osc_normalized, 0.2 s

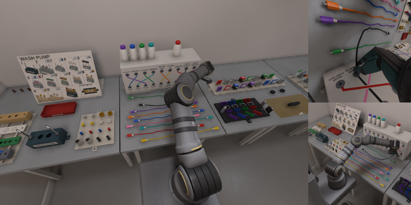R 616 -183 81, 68 -24 -69, -20 85 -49, 0, tips 13 33 105, 13 48 106, 5 37 57. Base. Head -10 51. Camera 15 145 676, 62 -11 -78, -17 -98 0

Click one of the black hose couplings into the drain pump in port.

[0.000, 0.000, 0.000, 0.000, 0.000, 0.000, 1.00, 0.000, 0.000, 0.000, 0.000, 0.000, 0.000, 0.000, 0.000, 0.000, 0.000, 0.000, 0.000, 0.000, 0.000]
